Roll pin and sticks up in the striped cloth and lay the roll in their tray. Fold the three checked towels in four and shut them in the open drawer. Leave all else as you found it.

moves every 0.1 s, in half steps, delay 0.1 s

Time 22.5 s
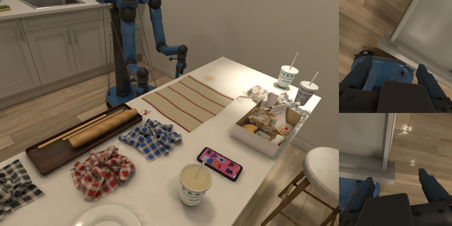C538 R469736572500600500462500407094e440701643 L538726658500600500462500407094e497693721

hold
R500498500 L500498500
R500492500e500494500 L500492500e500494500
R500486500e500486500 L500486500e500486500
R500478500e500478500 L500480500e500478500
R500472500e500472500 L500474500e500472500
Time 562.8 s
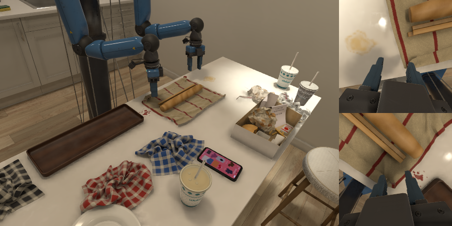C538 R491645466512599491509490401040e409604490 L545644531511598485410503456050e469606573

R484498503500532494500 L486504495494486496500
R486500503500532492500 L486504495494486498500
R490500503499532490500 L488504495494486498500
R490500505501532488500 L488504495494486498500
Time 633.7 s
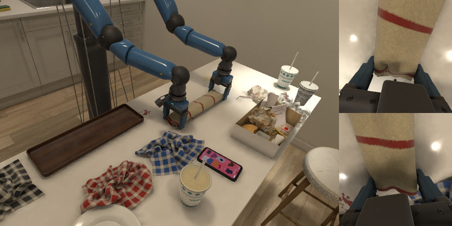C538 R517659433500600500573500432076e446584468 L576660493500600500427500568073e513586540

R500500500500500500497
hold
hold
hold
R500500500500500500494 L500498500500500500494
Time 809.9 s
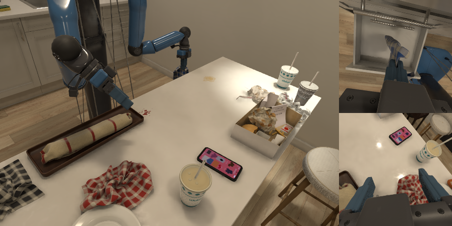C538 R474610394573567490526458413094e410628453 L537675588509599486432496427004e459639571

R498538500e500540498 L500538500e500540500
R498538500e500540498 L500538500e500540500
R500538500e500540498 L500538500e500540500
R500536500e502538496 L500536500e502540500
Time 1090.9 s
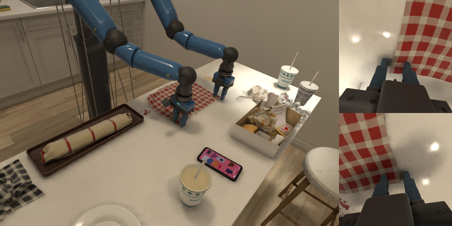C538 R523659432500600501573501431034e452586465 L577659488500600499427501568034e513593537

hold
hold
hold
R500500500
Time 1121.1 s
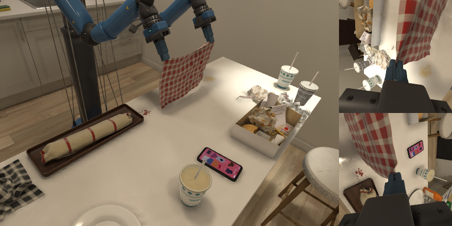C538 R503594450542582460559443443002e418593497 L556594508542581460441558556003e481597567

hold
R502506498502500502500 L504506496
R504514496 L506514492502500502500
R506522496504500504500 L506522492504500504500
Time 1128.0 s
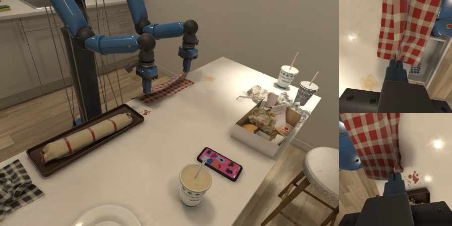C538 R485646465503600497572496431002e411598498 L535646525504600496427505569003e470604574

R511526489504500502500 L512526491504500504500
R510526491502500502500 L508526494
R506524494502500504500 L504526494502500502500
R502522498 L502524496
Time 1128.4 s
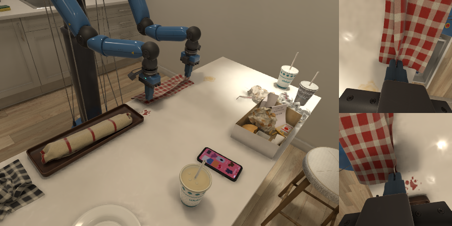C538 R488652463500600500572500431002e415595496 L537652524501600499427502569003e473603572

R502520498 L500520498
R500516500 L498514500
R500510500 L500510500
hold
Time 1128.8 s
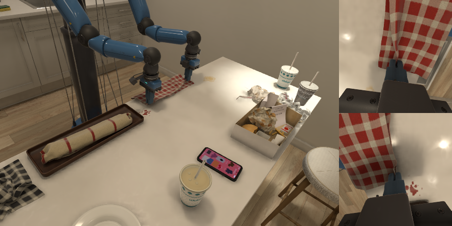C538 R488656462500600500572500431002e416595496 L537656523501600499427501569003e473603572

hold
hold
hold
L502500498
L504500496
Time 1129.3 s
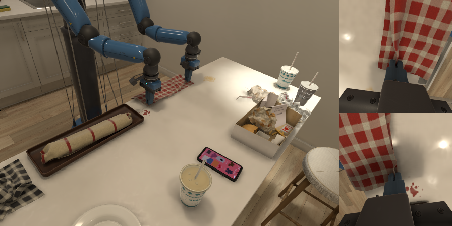C538 R488657462500600500572500431002e415595496 L537657523501600499427501569003e473603572

L506500494
R500500500500500500511 L506498494500500500515
R502500498 L508498494500500500510
R504500496500500500524 L508500494500500500523
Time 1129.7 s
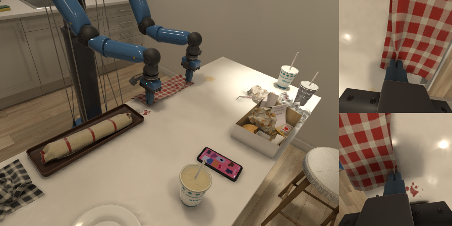C538 R488657462500600500572500431002e416595496 L539657522501600499427501569012e475601570

R506500494 L508500494
R510498491500500500533 L508498492500500500522
R510498491 L510498491
R510498491 L510498491
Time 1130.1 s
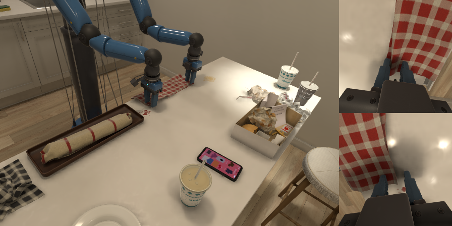C538 R490657461500600500572500431040e418593494 L541656520501600499427501569039e477600569

R506500494 L508500492
R506498496 L506498494
R504492498 L506492494
R502480498 L506482494
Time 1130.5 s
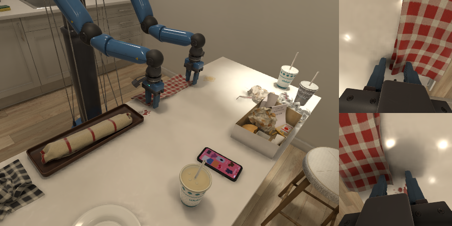C538 R491656459500600500572500431040e419591493 L542656518501600499427501569040e479599567

R502462498498500496500 L506462496496500496500
R500448500496500494500 L502444500492500492500
R490438509492500492500 L492436508491500490500
R481434517489500491500 L485434515491500490500
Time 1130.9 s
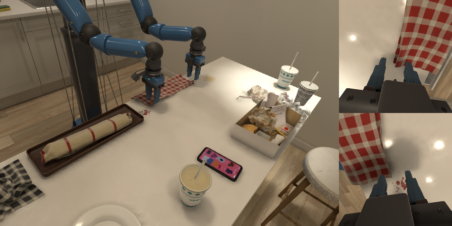C538 R491646460504600497572495431040e416594495 L543645518506600494428508569040e477600569

R473440523491500490500 L479442521489500491500
R471452526492500492500 L477454521491500490500
R483474517 L487474513496500494500
R494494506498500498500
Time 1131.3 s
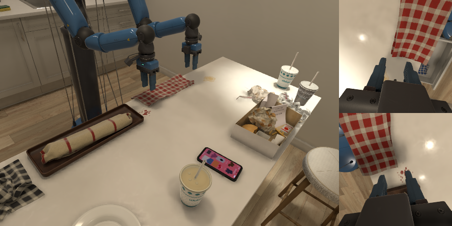C538 R486635464510599490572486432040e410600500 L539635522512599488428517568040e471604573

hold
hold
L500500500
hold
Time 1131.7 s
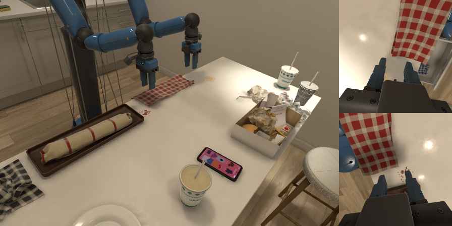C538 R486636464510599490572486432040e409600500 L539635521512599488428517568040e471604573

hold
L498498502
hold
hold
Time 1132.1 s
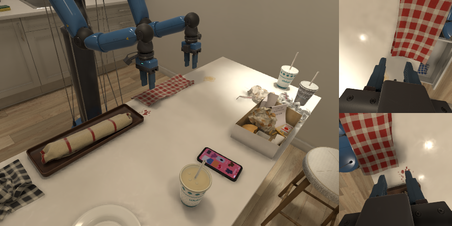C538 R486635464510599490572486432040e409600500 L539635522512599488428517568040e471604573

R492498492504500498517 L492500494500492502505
R481498483506500496500 L481500489498486502500
R471496476508498494500 L471498482498478502500
R462496470510498491500 L463498476498472504500
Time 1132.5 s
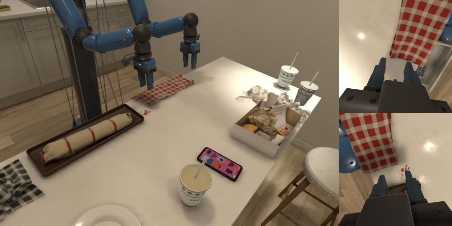C538 R482635461513599494572487432047e406601498 L535635520512599489422516560040e470604573

R460496466511498489500 L460498472496470504505
R462496466511498489500 L460498472496470504497
R462496468512498491500 L460500472496468504500
R462496470512498491500 L460500472496468504500
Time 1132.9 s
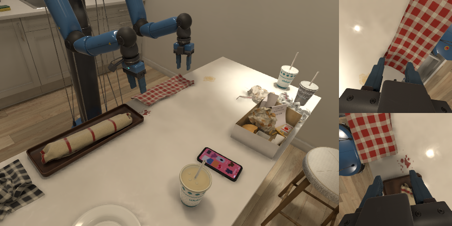C538 R475634455520598502572487432057e401603496 L528635514511599489411515542045e467605572

R464496470511498489500 L460498470496470504500
R464496470511498489500 L458498468496470504500
R464496472512498491500 L458500468498470504500
R464496472510498491537 L458500468498470504500
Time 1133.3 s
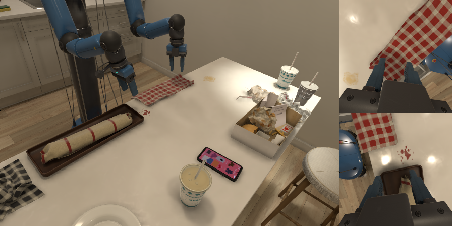C538 R466633447528595512572488432057e394604492 L518635507511599490402513516042e463605570

R466498472510498491500 L458500466496470504500
R468498472510500491500 L456500466496470504500
R468496472510500491500 L456500466496468504500
R469496474510498493500 L456500464496468504500
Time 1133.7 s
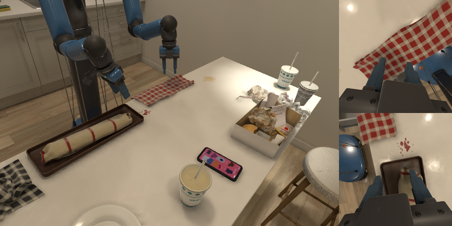C538 R459633441534592519572488431067e391604488 L508635499511599490401510492042e460605567

R469496474510498493500 L456500462496470504500
R469496474510498491500 L456500462498470504500
R469496474508498492500 L454502462498470504500
R471496474508500494500 L454502462496470504500
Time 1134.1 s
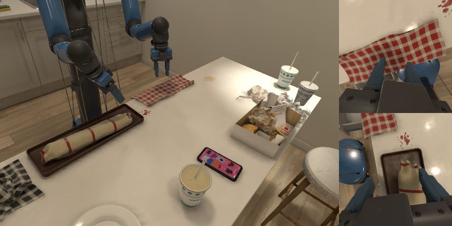C538 R452632435539588526572488432094e388603484 L498635491511599491405507469042e457604563

R471496476510500493500 L454502460496470504500
R471496476510498493500 L454504460496468504500
R473496475508498494500 L452504459496468504500
R473496477508498492500 L452502457496470504500
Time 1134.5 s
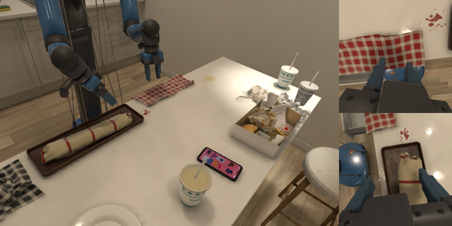C538 R446632430543584532572489431094e386602481 L489636483510599491414504449042e455603559

R473498477510500491500 L452502457496470504500
R475498477510500493500 L452504459496470504500
R479496483506498496500 L460502466498476504500
R485496489504498496500 L473502475498484502500
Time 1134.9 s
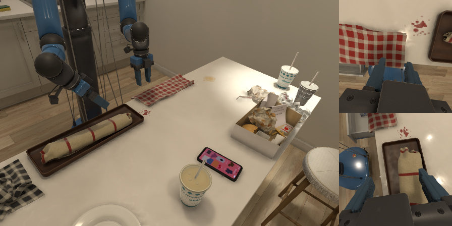C538 R440631425547580538572490431094e384601476 L479637473510599491427501431042e453601553

R494498494 L487500487498492502500
hold
L500500502500500500500
L500500502
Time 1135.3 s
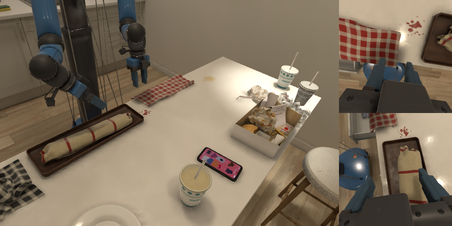C538 R439631424548578539572490432094e383600474 L476637471509599491431500427042e452599551

L500502500
L504514498502500500500
L506528494506502502500
L510542491508502504500
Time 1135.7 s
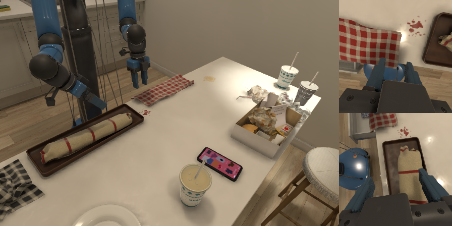C538 R439631424548578539572490432094e383600474 L477641470509599493431501428042e452599550

L511552489510502503500
L508552494510504501500
L502546498508504502500
L500542500506502504500
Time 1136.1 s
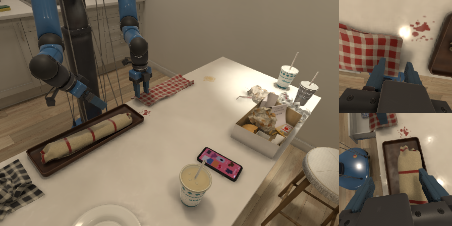C538 R439631424548578539572490431094e383600474 L479651469507600500429505429042e453596546

L500536500
L498526500502500502500
L498518502
L500508500500500502500
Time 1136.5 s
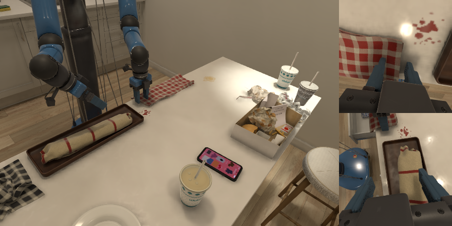C538 R439631424548578539572490432094e383600474 L478658469505600503429505430042e454594544

hold
L500498500
hold
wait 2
L500502500
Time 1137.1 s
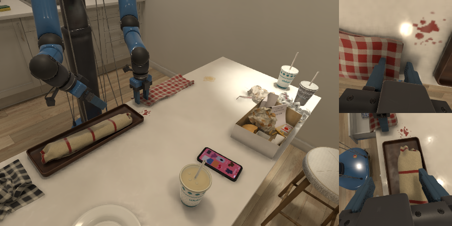C538 R439631424548578539572490432094e383600474 L478659469504600503429505430042e455594544

hold
hold
L500500502
L500502502500500500494
hold
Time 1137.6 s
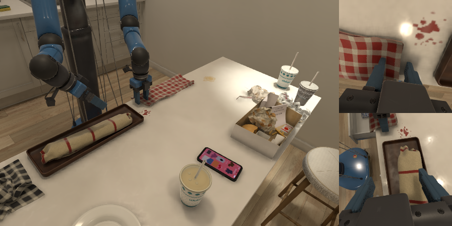C538 R439631424548578539572490432094e383600474 L478659469504600503429505430042e455594544

hold
L500500500500500500504
L500502500500500500494
L502502502
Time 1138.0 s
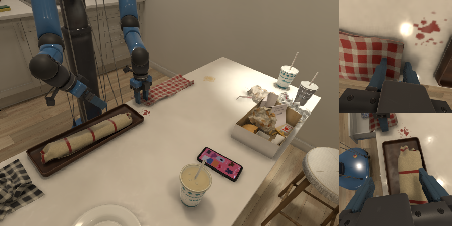C538 R439631424548578539572490432094e383600474 L478659469504600503429505430030e455594544

L502502504500500500492
L502502506
L504502506500500500494
L504504506
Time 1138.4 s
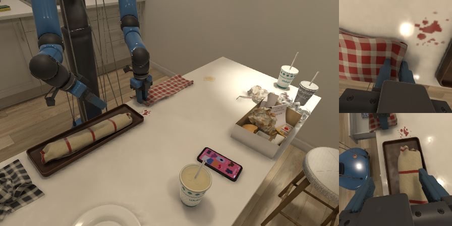C538 R439631424548578539572490432094e383600474 L479659469504600503429505430017e455595544

L504504506500500500494
L504504506
L504504506500500500496
L504504506
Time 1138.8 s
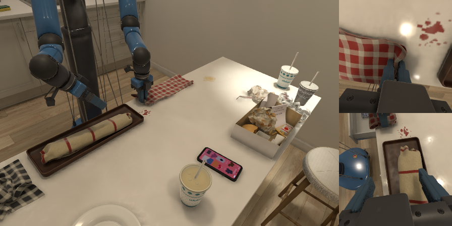C538 R439631424548578539572490432094e383600474 L480659470504600503429505430009e455595545

L504504506500500500497
L504504506
L504504506500500500497
L504504506
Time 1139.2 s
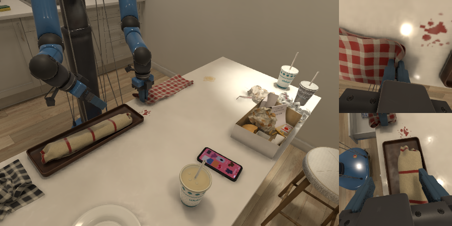C538 R439631424548578539572490432094e383600474 L481659471504600502429505430008e455596546

L504504506500500500497
hold
hold
hold
L500492502
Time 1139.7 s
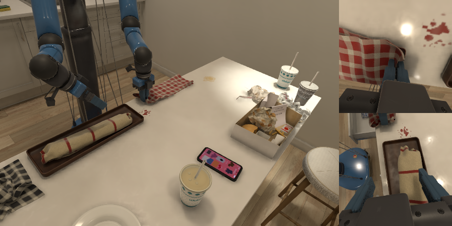C538 R439631424548578539572490432094e383600474 L481659472504600502429505430007e455596546

L502480506498500498500
L504468508494500496500
L507458510494500496500
L509454512494500496500
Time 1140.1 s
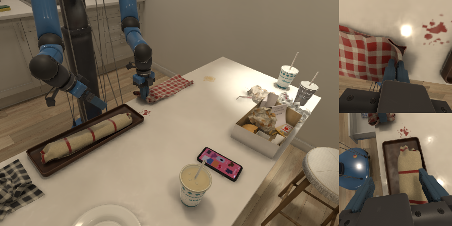C538 R439631424548578539572490432094e383600474 L482654473506600500429504430007e455598550

L511456513492500496500
L513458515492500496500
L517462519492500498500
L521464521492500498500
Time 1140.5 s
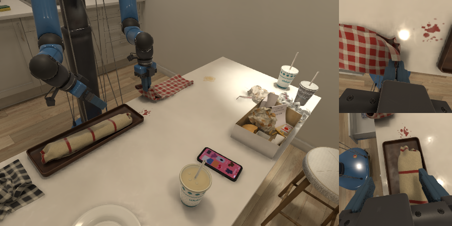C538 R439631424548578539572490432094e383600474 L484644476509599493429502430007e454601555

L521466523492500498500
L519472521492500498500
L515482517494500498500
L509492510
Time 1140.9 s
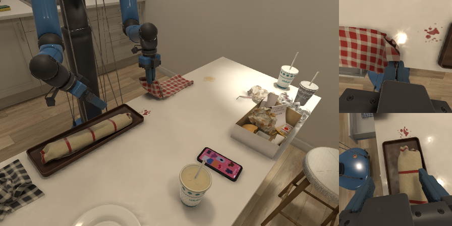C538 R439631424548578539572490432094e383600474 L489638481510599487429498430007e455603559

hold
hold
hold
hold
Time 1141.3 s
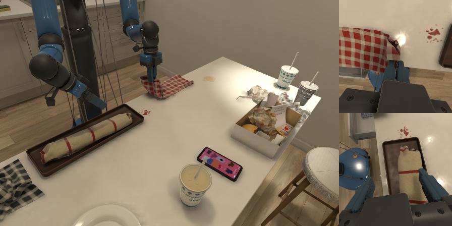C538 R439631424548578539572490432094e383600474 L490637481510599487429498430007e455603560

L502500500
L502500498
hold
hold
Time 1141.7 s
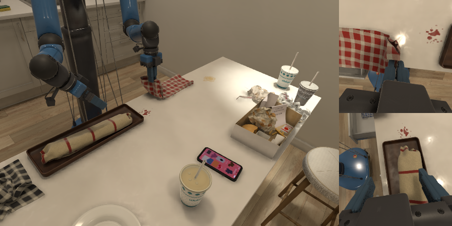C538 R439631424548578539572490432094e383600474 L490637481510599487429498430007e455603559

hold
L506492508498500500500
L515484517494500500500
L523478527492500500500
L530474534490502501500
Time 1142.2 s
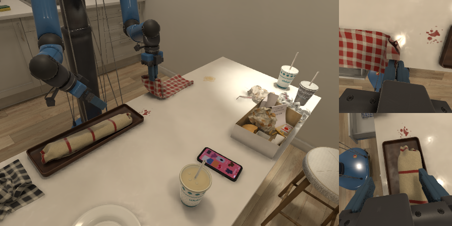C538 R439631424548578539572490432094e383600474 L492635483510598484429496430007e456604562

L532474536488502501500
L532480536490500503500
L534484534490500503500
L534488532490502501500
